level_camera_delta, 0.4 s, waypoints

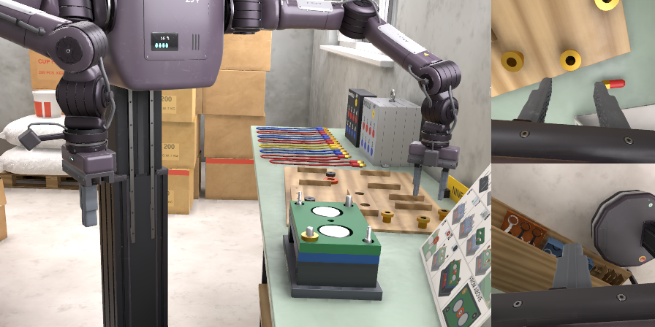R -252 324 829, 0 100 0, -60 0 80, 0. L 465 385 1233, -1 100 0, 88 1 -47, 48. Base. Camera 491, 1 26 97, 100 -3 0

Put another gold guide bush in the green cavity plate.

R500500500500500500501 L578533575500484499500 B500500500
